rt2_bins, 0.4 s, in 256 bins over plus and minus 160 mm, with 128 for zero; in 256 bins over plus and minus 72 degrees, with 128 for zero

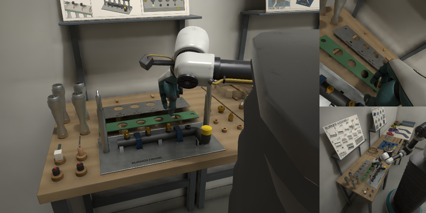R 329 -401 91, 0 0 -100, 61 -79 0, 14, tips 15 26 124, 15 67 125, 7 43 74, -10 41 66, -21 39 59. Base. Camera 162 186 393, 28 -85 -44, -95 -30 -2

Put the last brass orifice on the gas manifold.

0 129 112 125 128 128 157 217 128 128 128 128 129 128 128 128 128 128 128 128 128 128 128 128 128 128
